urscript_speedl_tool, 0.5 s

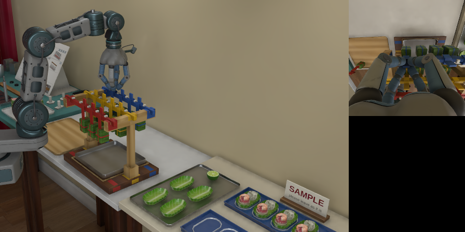R -223 572 1633, 0 100 0, -7 0 -100, 13, tips 0 -17 156, 16 0 156, 0 16 157, -17 0 156. Base. Camera 879, 1 39 92, 100 -3 0

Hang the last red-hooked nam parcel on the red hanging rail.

speedl(in_tool([-0.005, -0.002, -0.062, 0.02, 0.06, -0.09]), a=5)
rq_move(220)
set_thumb([0.000, -0.005, 0.001])
set_index([0.005, 0.000, 0.001])
set_middle([0.000, 0.005, 0.000])
set_ring([-0.003, 0.000, 0.001])
set_base([0.000, 0.000, 0.000])
